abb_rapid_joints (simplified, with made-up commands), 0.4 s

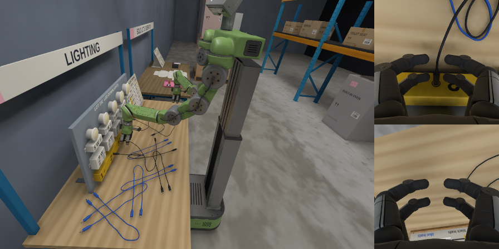R joints 57 -30 63 70 134 129 -3, 271 -485 918, 0 0 -100, 18 98 0, 22, tips 18 -19 131, 18 19 131, -18 19 131, -18 -20 131. L joints -17 18 21 49 26 -96 -42, 585 51 842, 14 0 -99, -2 100 0, 23, tips 18 19 131, 18 -20 130, -18 -19 131, -18 20 131. Torso joints 820. Base. Camera 239 1014 1636, -5 -84 -54, -100 0 10
T_ROB_R: MoveAbsJ [56.7,-29.8,62.8,69.8,133.9,128.9,-2.7], v10, fine, tool0;
T_ROB_R: g_MoveTo 22.4;
T_ROB_R: Set_thumb [18.4,-19.2,130.8];
T_ROB_R: Set_index [18.4,19.3,130.7];
T_ROB_R: Set_middle [-18.4,18.9,130.9];
T_ROB_R: Set_ring [-18.4,-19.6,130.7];
T_ROB_L: MoveAbsJ [-17.4,18.2,21.0,48.8,26.4,-96.0,-42.4], v10, fine, tool0;
T_ROB_L: g_MoveTo 23.2;
T_ROB_L: Set_thumb [18.4,19.4,130.8];
T_ROB_L: Set_index [18.4,-19.7,130.4];
T_ROB_L: Set_middle [-18.4,-19.2,130.6];
T_ROB_L: Set_ring [-18.4,19.8,130.7];
Set_torso [819.6];
Set_base [0.0,0.0,0.0];

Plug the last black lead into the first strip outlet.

T_ROB_R: MoveAbsJ [56.8,-29.9,62.8,69.8,134.0,128.9,-2.8], v10, fine, tool0;
T_ROB_R: g_MoveTo 22.3;
T_ROB_R: Set_thumb [18.4,-19.5,130.6];
T_ROB_R: Set_index [18.4,19.4,130.7];
T_ROB_R: Set_middle [-18.4,19.5,130.8];
T_ROB_R: Set_ring [-18.4,-19.5,130.9];
T_ROB_L: MoveAbsJ [-19.6,5.1,29.9,59.0,29.5,-105.2,-32.7], v150, fine, tool0;
T_ROB_L: g_MoveTo 22.7;
T_ROB_L: Set_thumb [18.3,19.2,130.8];
T_ROB_L: Set_index [18.4,-19.3,130.3];
T_ROB_L: Set_middle [-18.4,-18.8,130.6];
T_ROB_L: Set_ring [-18.4,19.5,130.5];
